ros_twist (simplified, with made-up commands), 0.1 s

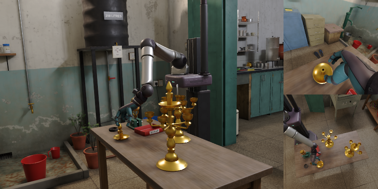R 621 344 82, 32 33 -89, 73 -68 0, 46, tips 15 16 125, 24 77 126, 6 78 125, -10 40 66, -22 39 59. Base. Camera 990 1696 462, -34 -93 -15, -94 35 -5

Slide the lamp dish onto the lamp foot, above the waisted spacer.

twist: {linear: {x: 0.018, y: 0.020, z: -0.050}, angular: {x: 0.00, y: 0.00, z: 0.00}}
gripper: {position: 0.041}
thumb: {thumb_x: 0.000, thumb_y: 0.012, thumb_z: 0.000}
index: {index_x: 0.000, index_y: -0.016, index_z: 0.001}
middle: {middle_x: 0.000, middle_y: -0.016, middle_z: 0.000}
ring: {ring_x: 0.000, ring_y: 0.000, ring_z: 0.000}
little: {little_x: 0.000, little_y: 0.000, little_z: 0.000}
cmd_vel: {linear: {x: 0.000, y: 0.000}, angular: {z: 0.00}}
